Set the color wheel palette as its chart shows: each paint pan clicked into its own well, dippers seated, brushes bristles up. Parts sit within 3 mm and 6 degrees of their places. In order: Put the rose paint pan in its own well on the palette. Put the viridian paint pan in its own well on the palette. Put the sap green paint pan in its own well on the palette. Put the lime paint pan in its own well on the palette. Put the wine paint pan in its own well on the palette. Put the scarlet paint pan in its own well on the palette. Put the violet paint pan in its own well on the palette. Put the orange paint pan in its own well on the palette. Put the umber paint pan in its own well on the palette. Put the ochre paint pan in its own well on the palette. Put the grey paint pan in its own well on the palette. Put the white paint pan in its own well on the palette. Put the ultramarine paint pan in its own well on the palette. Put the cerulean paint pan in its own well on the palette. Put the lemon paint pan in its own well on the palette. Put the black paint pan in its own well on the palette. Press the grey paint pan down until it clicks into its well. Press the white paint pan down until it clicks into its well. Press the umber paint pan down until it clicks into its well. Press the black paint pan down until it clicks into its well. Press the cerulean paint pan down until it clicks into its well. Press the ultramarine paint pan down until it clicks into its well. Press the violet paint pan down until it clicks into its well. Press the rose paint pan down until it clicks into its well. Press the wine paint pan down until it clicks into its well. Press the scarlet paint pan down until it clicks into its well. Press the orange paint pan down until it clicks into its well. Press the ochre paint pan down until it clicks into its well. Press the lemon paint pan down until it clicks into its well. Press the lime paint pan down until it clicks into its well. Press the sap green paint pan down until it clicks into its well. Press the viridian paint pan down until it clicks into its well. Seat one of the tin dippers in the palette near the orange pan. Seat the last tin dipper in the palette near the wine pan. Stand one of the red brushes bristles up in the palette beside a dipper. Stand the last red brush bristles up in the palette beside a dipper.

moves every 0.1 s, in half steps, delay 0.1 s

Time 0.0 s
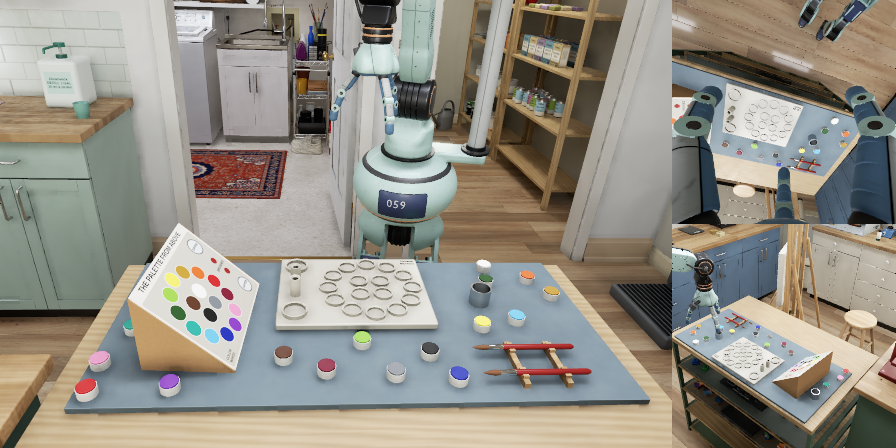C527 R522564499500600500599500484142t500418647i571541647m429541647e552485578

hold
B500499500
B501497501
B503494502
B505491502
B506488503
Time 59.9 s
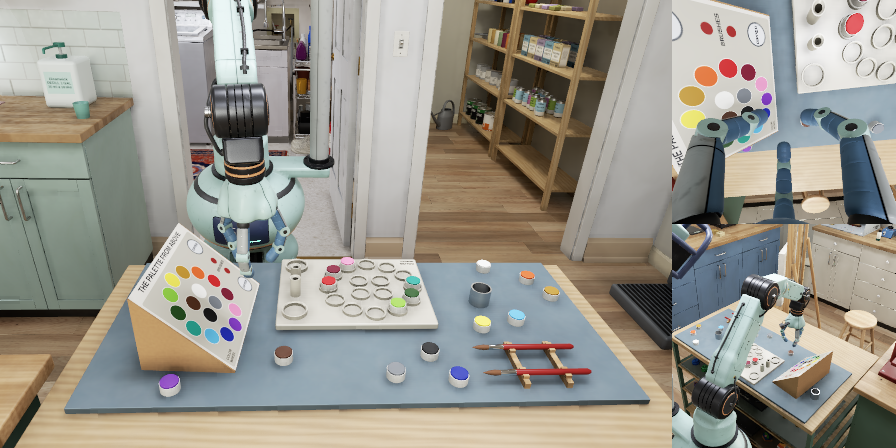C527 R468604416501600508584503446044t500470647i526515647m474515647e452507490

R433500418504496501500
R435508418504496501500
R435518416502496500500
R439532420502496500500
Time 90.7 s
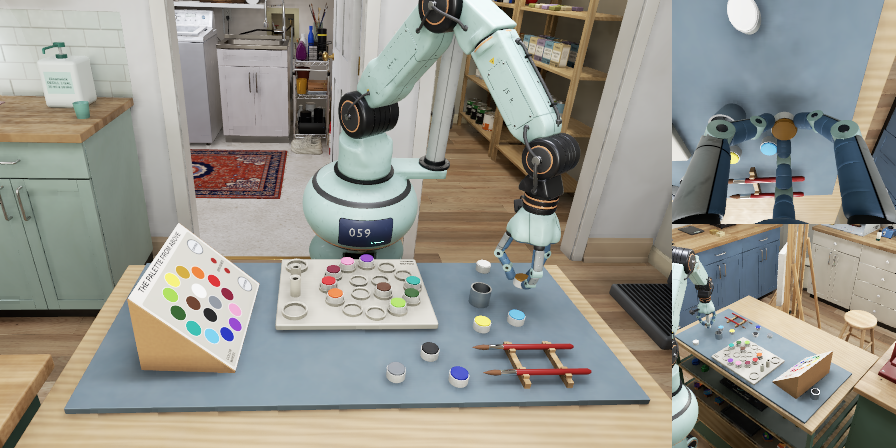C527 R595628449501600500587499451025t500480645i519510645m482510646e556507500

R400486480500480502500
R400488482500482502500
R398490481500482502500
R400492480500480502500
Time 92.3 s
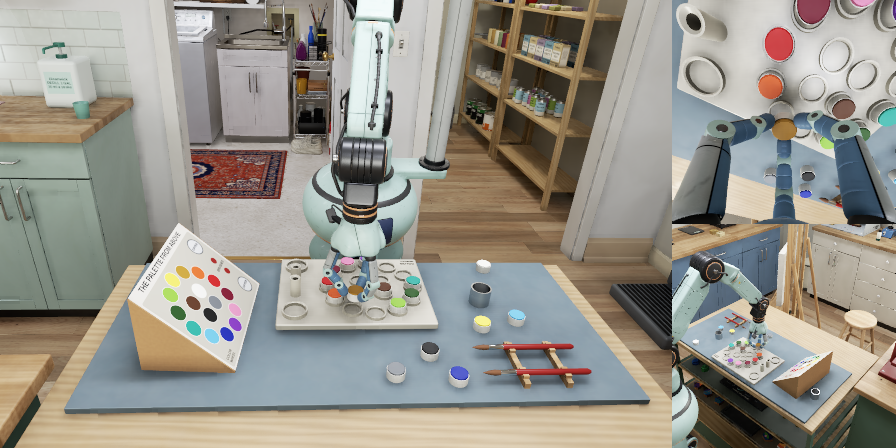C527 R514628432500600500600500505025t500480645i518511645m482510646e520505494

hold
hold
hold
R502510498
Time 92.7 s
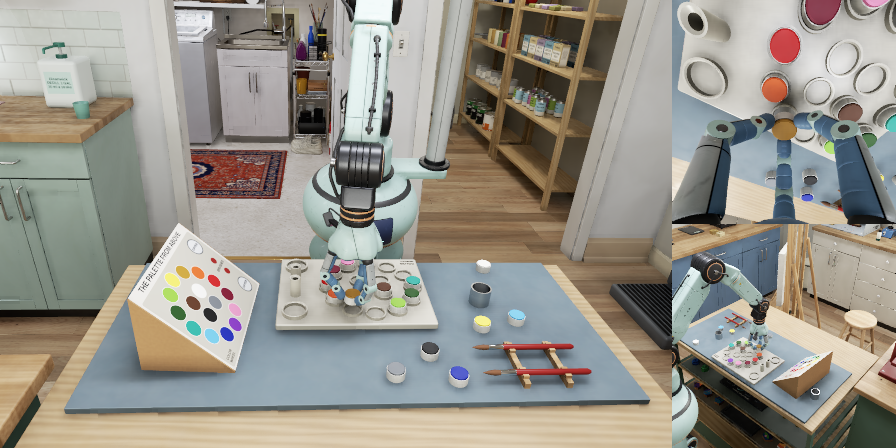C527 R513629432500600500600500505025t500480645i518511645m482510646e520506494

R502522498
R502522498
R500518500
R500510500
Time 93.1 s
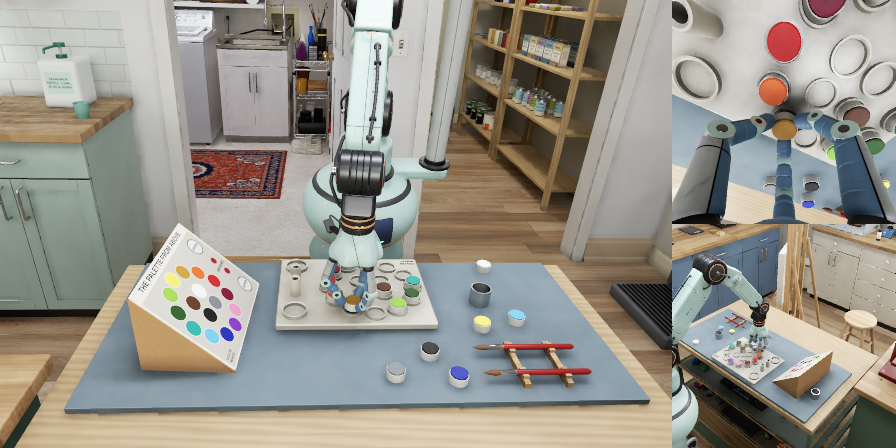C527 R514633432500600500600500505025t500480645i518511645m482510646e520507492

R500504500t500507497i489495495m511494495
R500502500t500502499i496498498m504498498
Rt500499500i501501500m499501500
Rt500497500i503502500m497502500
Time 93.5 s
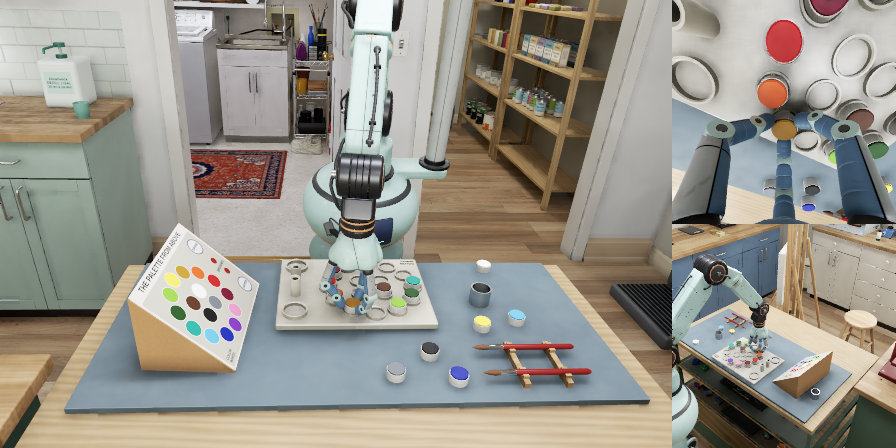C527 R514634432500600500600500505026t500479646i519511645m482511646e520508491

Rt500496500i503502500m497502500
Rt500497500
Rt500498500m498501500
Rt500498501i502501501m498501501
Rt500498501m498501501
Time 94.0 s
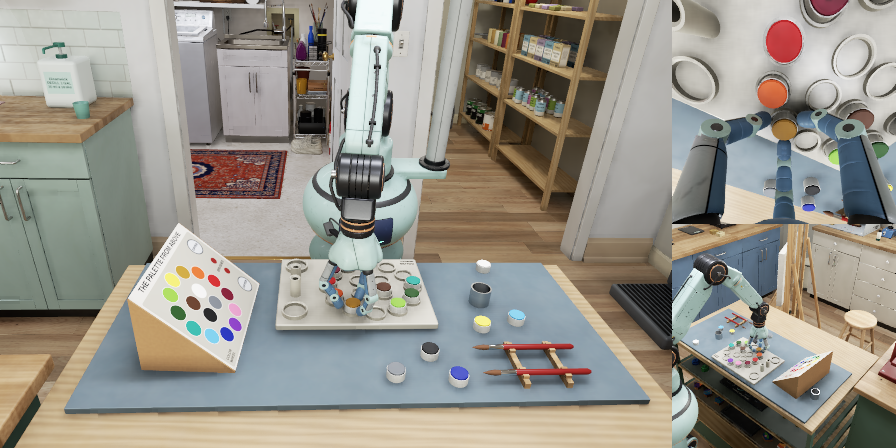C527 R514634432500600500600500505036t500474646i523513646m478513646e520508491

Rt500498501
Rm498501500
Rt500499500
hold
R500498500t500497500i503501500m498501500
R502484498
R505470491i502501500
R515462466
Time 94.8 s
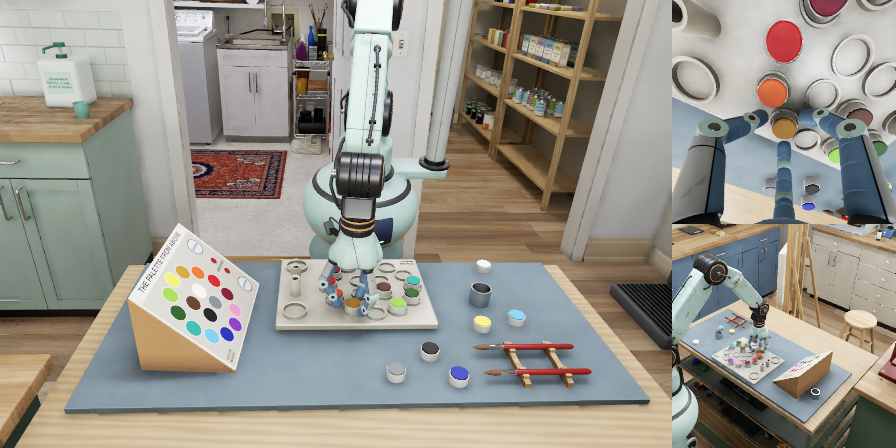C527 R514633431500600500600500505042t500470647i525514646m475515647e520507492

R527462437
R534474418
R539484411
R539494409
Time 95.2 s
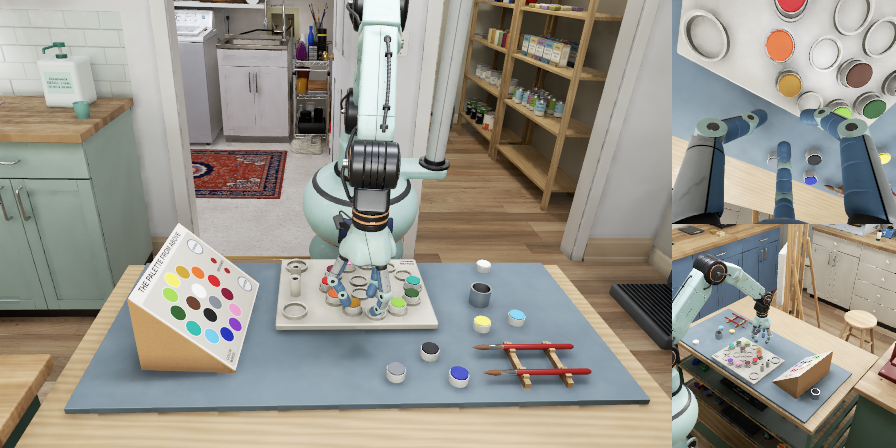C527 R519625419500600500600500505043t500470647i526514646m474515647e522510489

R541502409
R537516414
R533526426
R519532454
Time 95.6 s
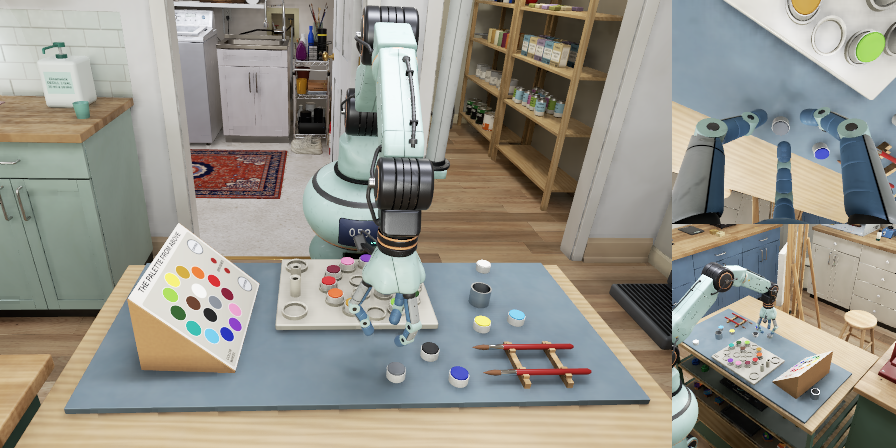C527 R528626400500600500600500505043t500470647i526515646m474515647e526524478

R509532481
R503522494
R500510500
hold
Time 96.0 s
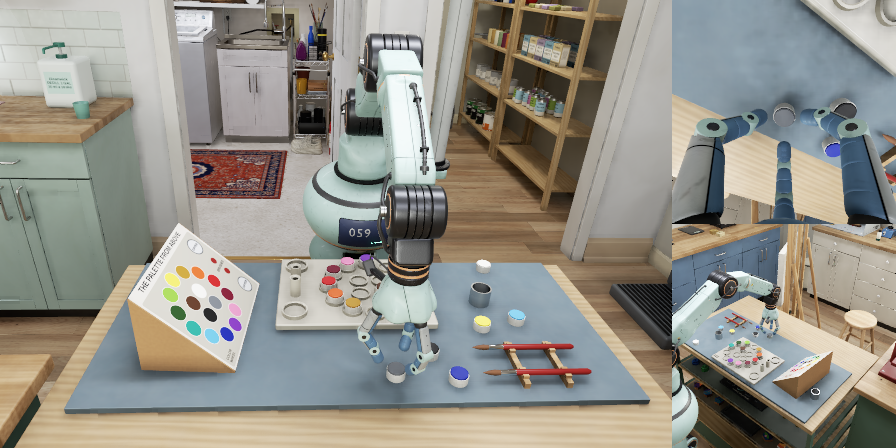C527 R531632394500600500600500505043t500470647i526515646m474515647e527533473

hold
hold
R500512500
R500526500
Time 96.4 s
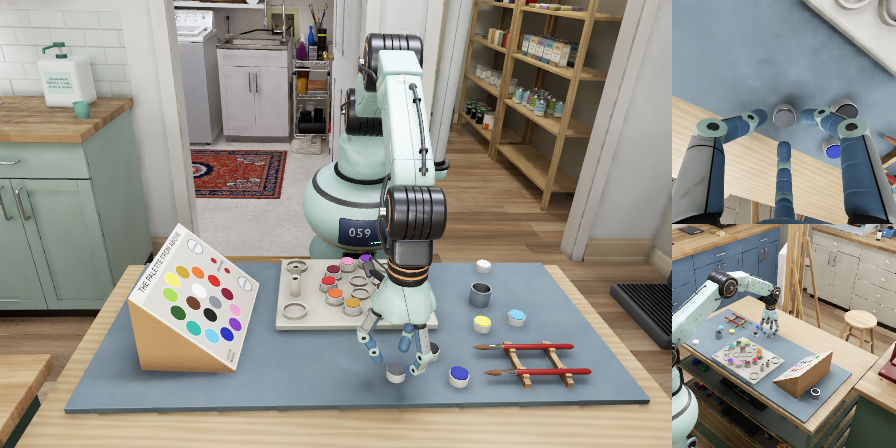C527 R531632394500600500600500505043t500470647i526515646m474515647e527533473

R500528500
R500522500t500506500i495498500m505497500
R500514502t500503500i498499500m502499500
R500506500t500506498i493496498m507496498
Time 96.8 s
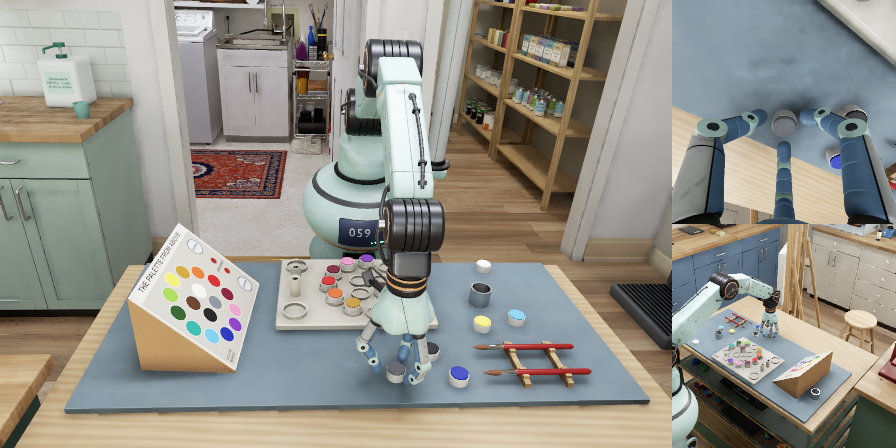C527 R531638394500600500600500505042t500471647i525514646m475515647e527535472

Rt500505500i496498500m504497500
hold
Rt500503501i498499501m503498501
Rt500505500i497498500m504498500
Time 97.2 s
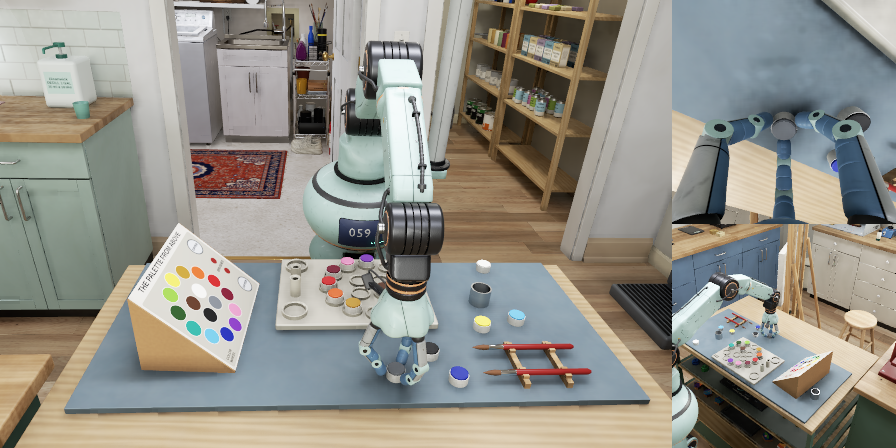C527 R531639394500600500600500505030t500477646i520512646m480511646e527536471

R500498502t500499500i499499500m501500500
R498488512t500505498i494496497m507496497
R494474525t500510495i488493494m513493493
R488466555t500514494i483491492m517490491
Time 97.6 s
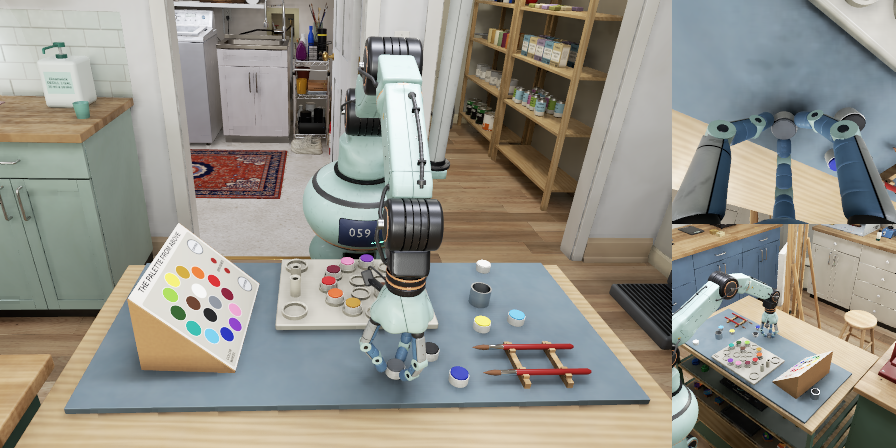C527 R530637396500600500600500505027t500479647i519511646m482511647e527534472

R484464583t500511495i486493493m513492493
R480468598t500511495i486492493m514492493
R479474602t500512495i485491492m515491492
R479482604
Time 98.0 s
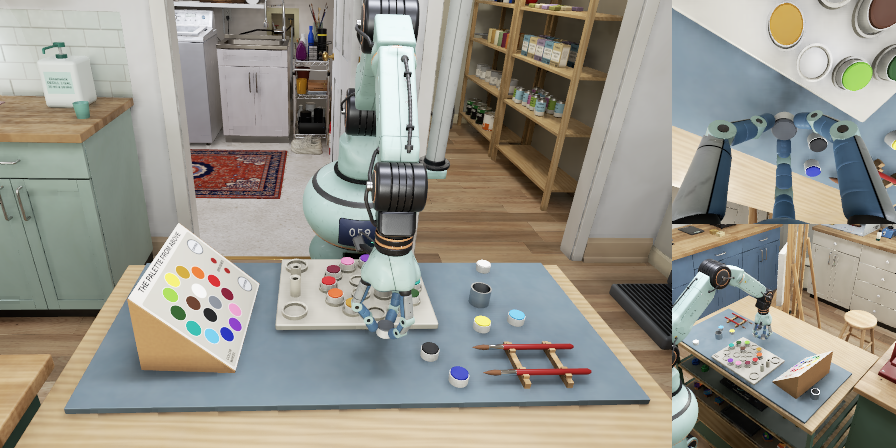C527 R527630411500600499600500505025t500480646i518511646m482510646e526517483

R479486604
R477488606
R477492606
R479498604
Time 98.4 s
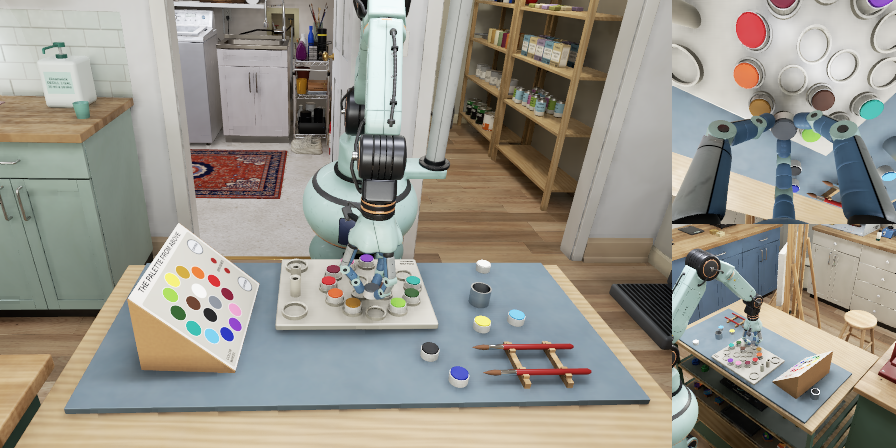C527 R521627437500600499600500505025t500480646i518510646m482510646e524503497

R482504596
R486510571
R490514545t500510496i487493494m513492494
R495512520t500509497i489494495m511493495
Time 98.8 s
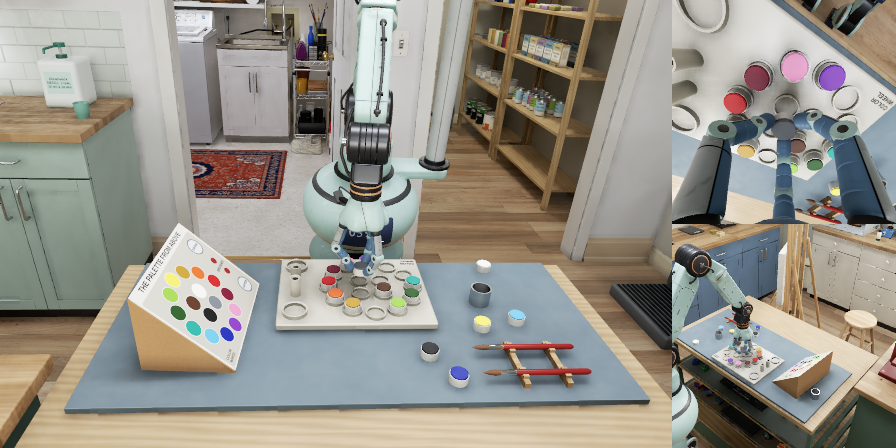C527 R518628455500600499600500505025t500480646i518510646m482510646e522496507

R499506504502500500500t500508497m511494495
hold
hold
R500512500
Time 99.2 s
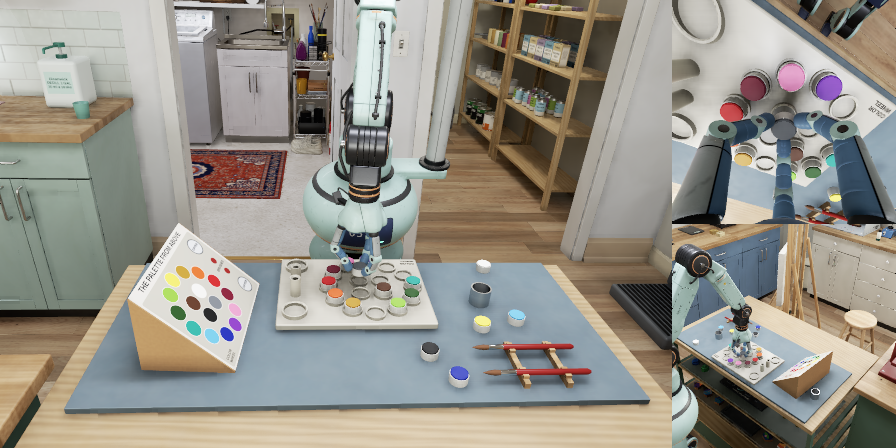C527 R517629456500600500600500505025t500479646i518511646m482510646e522496507

R500524498
R500524498
R500518498
R500510500
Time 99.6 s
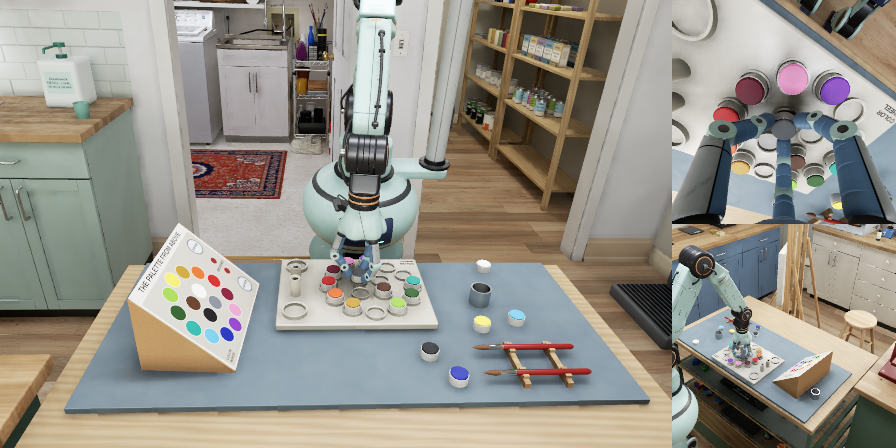C527 R517633456500600500600500505025t500479646i518511646m482510646e522498504

R500504500t500507497i492496496m508495496
R500502500t500502499i497499499m503498499
Rt500499500i501500500m499500500
Rt500497500i503501500m497502500
Rt500495500i504502500m496502500
Rt500493500i505503500m495503500
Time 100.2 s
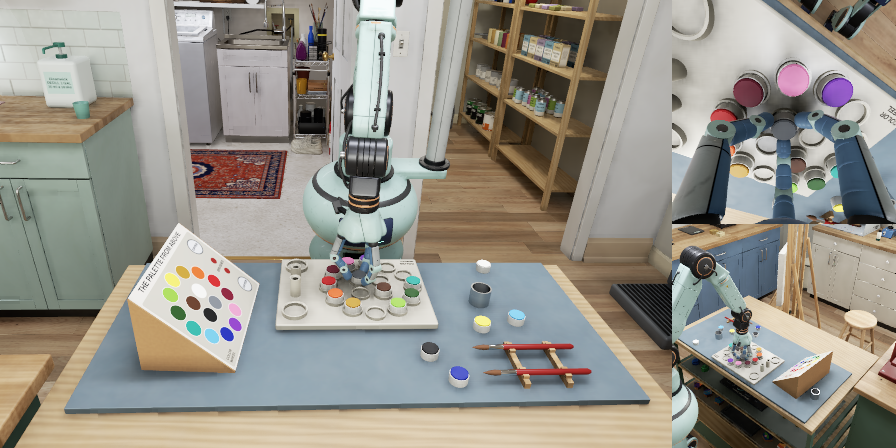C527 R517634456500600500600500505029t500478647i520511646m480511647e522498503

Rt500496500i503502500
hold
hold
hold
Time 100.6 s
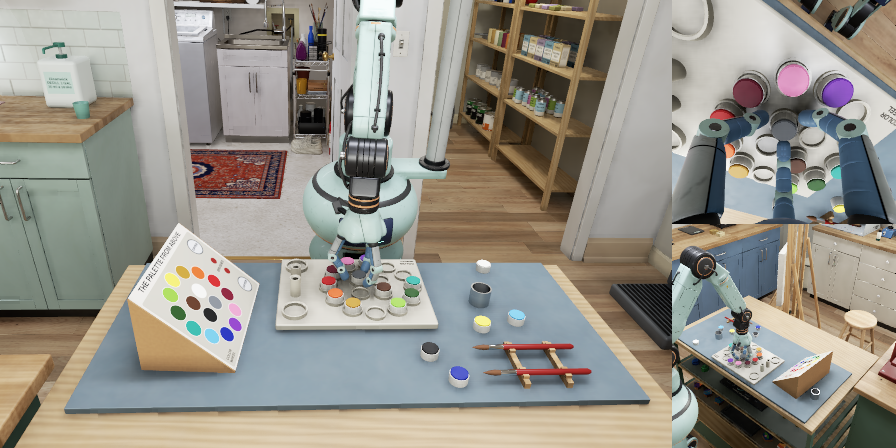C527 R517634456500600500600500505039t500472647i524514646m476513647e522498503

R502484500t500498500i502501500m499501500
R508468503
R531456510500502500500m499501500
R556454516500506500500
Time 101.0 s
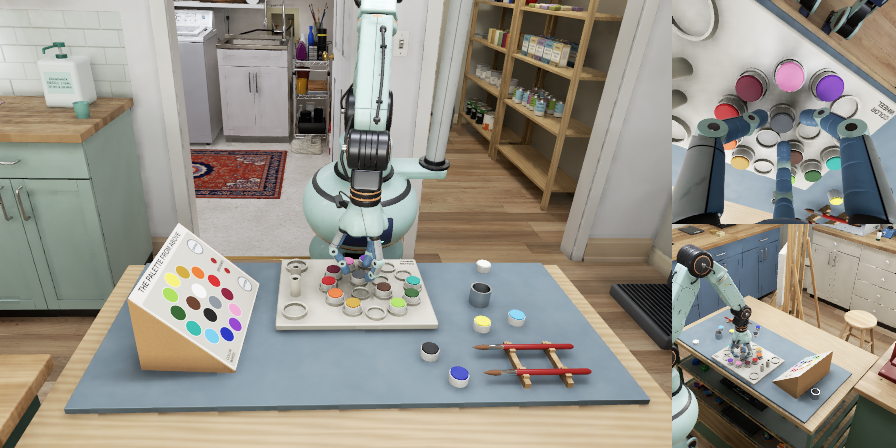C527 R519630457500600500600500505042t500470647i525514646m475514647e522497506

R577464523500506500500
R591478527500506498500
R595488528500506498500
R597494528500506498500
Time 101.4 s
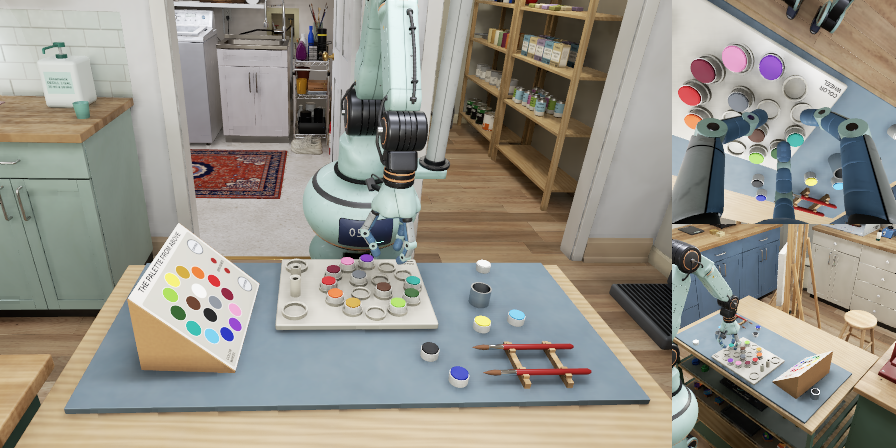C527 R534623461500600499600500501043t500470647i526515646m474515647e528492515

R597500528502506498500
R597502528502506498500
R599504528500506498500
R597506528500506498500
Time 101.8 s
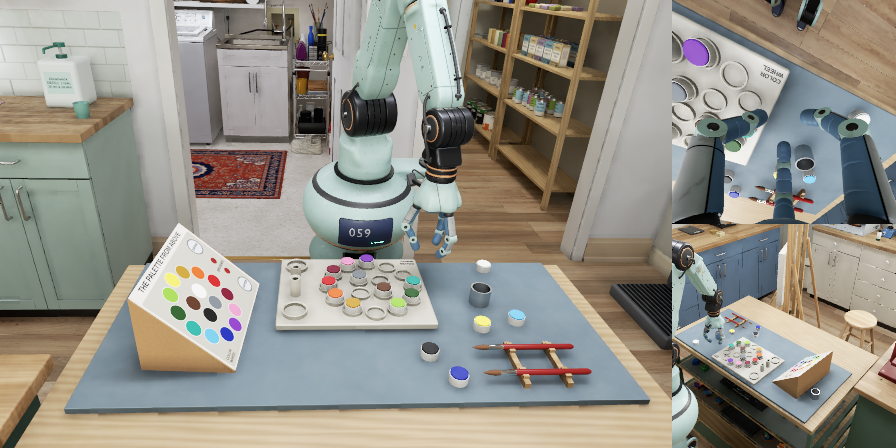C527 R557623468499600500600501496043t500470647i526515646m474515647e535491517

R597508528500506498500
R595514528500506498500
R589522525500506498500
R579530524500506498500
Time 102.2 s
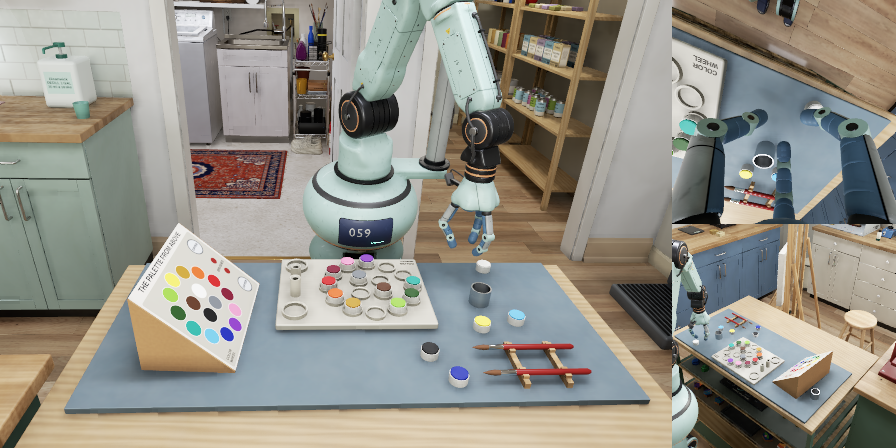C527 R575624474499600500600501492043t500470647i526515646m474515647e543493517

R552534516500504498500
R523532507500504498500
R506520501
R500510500
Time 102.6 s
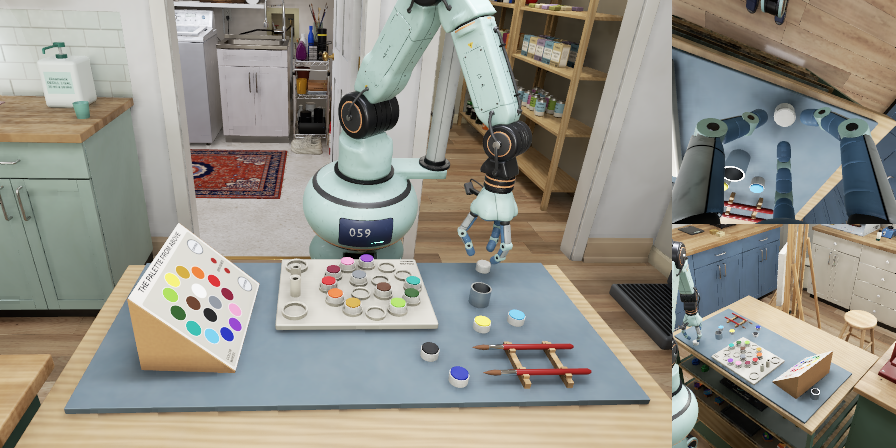C527 R587632478500600500599500488043t500470647i526515646m474515647e552497513

hold
hold
hold
R500512500
R500524500
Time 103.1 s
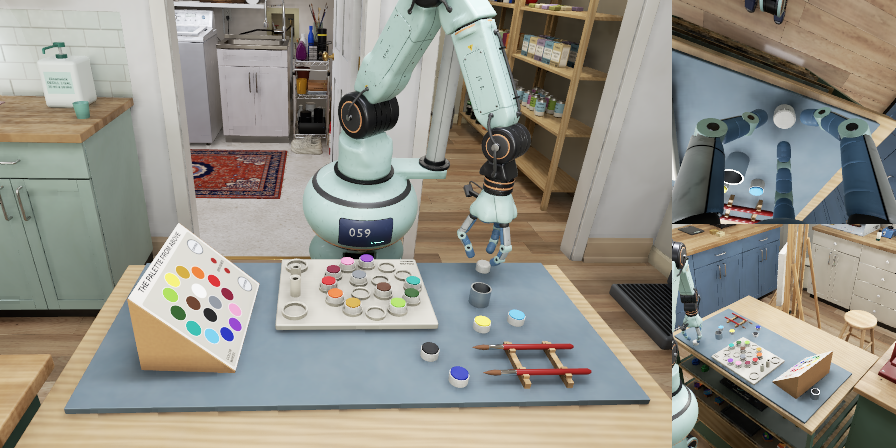C527 R587632478500600500599500488043t500470647i526515646m474515647e552498512

R500528500
R500522500t500506500i496498500m505497500
R500514500t500512500i490495500m510494500
Ri490495500
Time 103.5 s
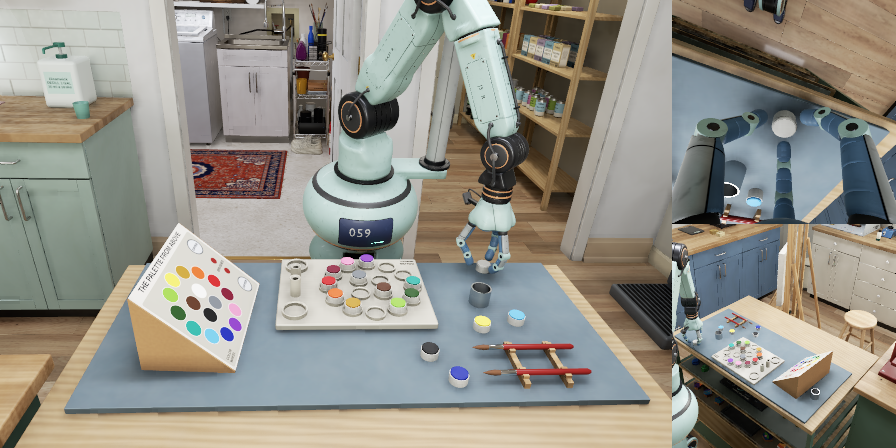C527 R587638478500600500599500488042t500471647i525514646m475514647e555500509

Rt500503499i496498499m505497498
R500500500t500506497i491495496m510494495
Rt500511494i485491492m516491491
Rt500512494i485491492
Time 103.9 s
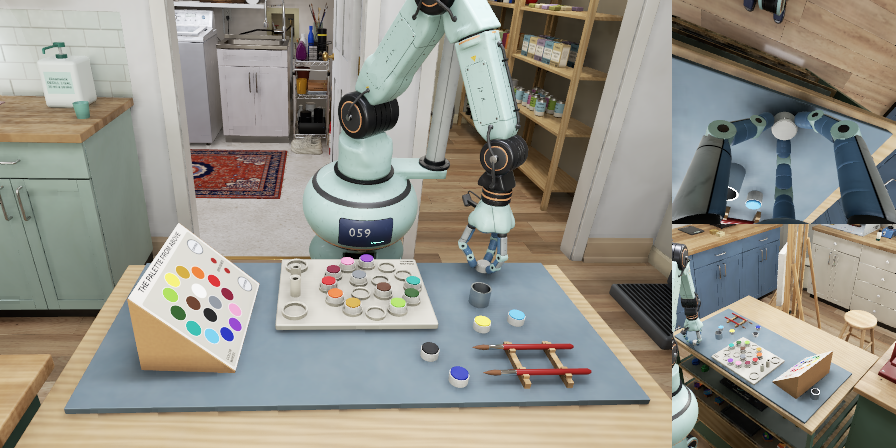C527 R587638478500600500599500488027t500479646i519511646m481510646e555501509

R498498498
R487490494t500511495
R470478486
R443472474
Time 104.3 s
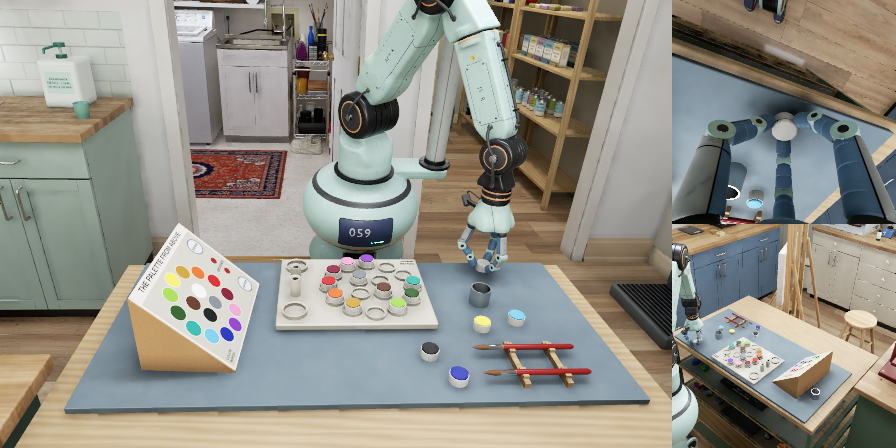C527 R587638477500600500599500488025t500480645i519510646m482510646e554500509

R420470464500502500500
R407472458
R403476456500502502500
R403480456500504502500
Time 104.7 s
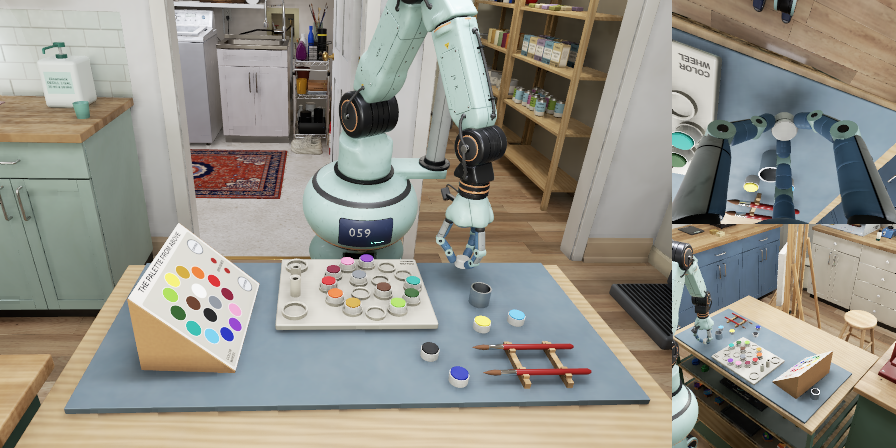C527 R571631470501600500599499487025t500480645i518510646m482510646e544496511

R403482456
R400482453500502502500
R400486453500504502500
R401490456
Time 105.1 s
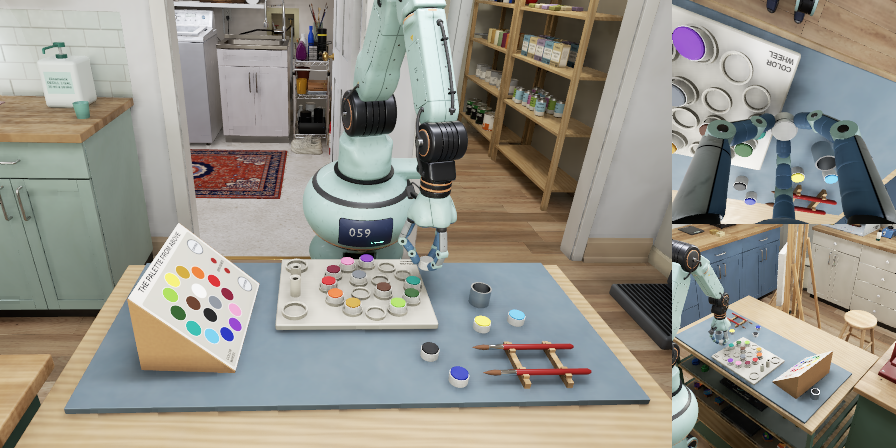C527 R549627460501600500599499485025t500480645i518510646m482510646e534495510

R400492453500502502500
R403498456500502502500
R411506459500504502500
R434516468
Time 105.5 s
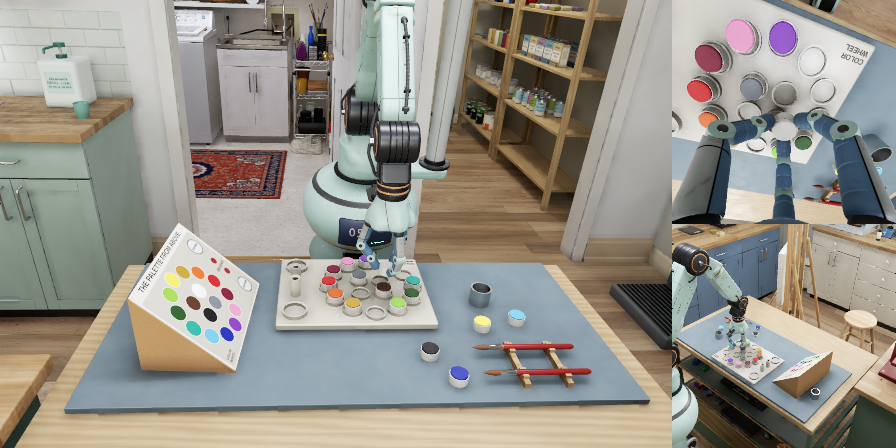C527 R530625451501600500598499483025t500480645i518510646m482510646e526496506

R460522480
R483516492
hold
R502502500
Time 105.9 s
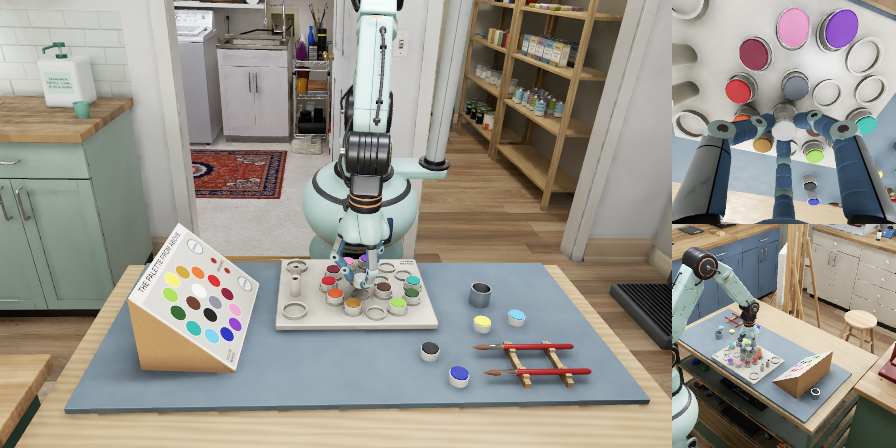C527 R518629445500600500598500481025t500480645i518510646m482510646e522500501

hold
hold
hold
R502512500
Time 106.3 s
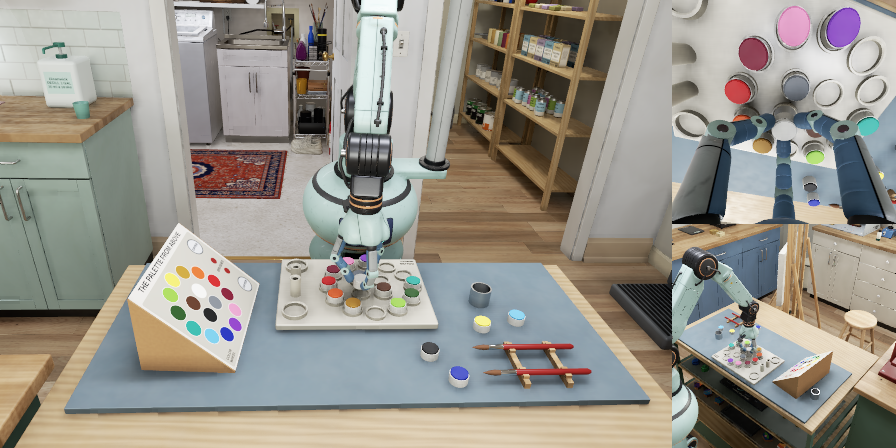C527 R518629445500600500598500481025t500480645i518510646m482510646e522500501

R502524500
R502526500
R502518500
R500510500
